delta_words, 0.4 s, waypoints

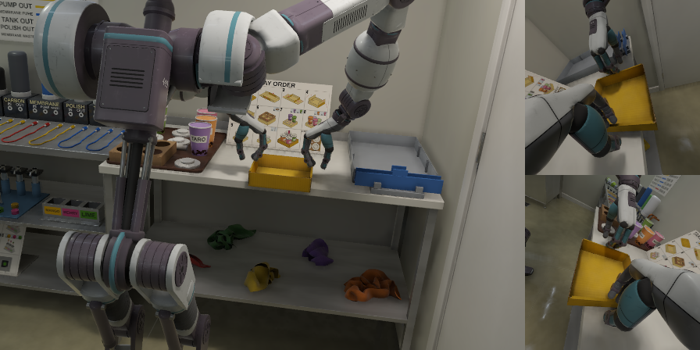R 227 573 1663, 6 100 -4, -85 7 53, 27, tips 22 34 154, 30 82 155, 6 81 155. L -11 570 1692, -7 100 -2, -95 -7 -31, 27, tips 21 -35 153, 30 -82 154, 6 -81 154. Base. Camera 1452, 2 35 93, 100 -6 0

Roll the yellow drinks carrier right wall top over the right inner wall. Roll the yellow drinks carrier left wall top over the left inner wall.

R down 26 tipaway 0 close 1t500500500i500500500m500501500 L down 26 away 1 tipaway 0 open 1t500499500i500500500m499500500 B500500500
